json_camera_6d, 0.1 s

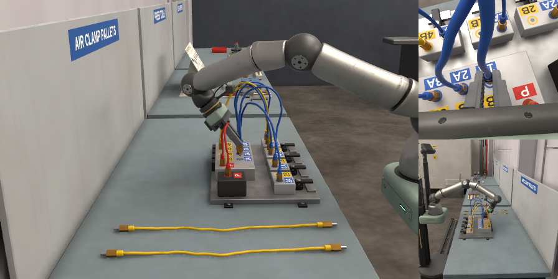R 90 5 1439, 62 77 11, -20 30 -93, 11. Base. Camera 552, -2 -95 -30
{"arm": {"position": [0.090, 0.005, 1.439], "rotation": [0.757, -0.560, -0.338, -0.198, 0.296, -0.934], "gripper": 0.011}, "base": [0.000, 0.000, 0.000]}

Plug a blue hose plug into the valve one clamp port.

{"arm": {"position": [0.090, 0.005, 1.439], "rotation": [0.757, -0.560, -0.337, -0.197, 0.296, -0.935], "gripper": 0.000}, "base": [0.000, 0.000, 0.000]}
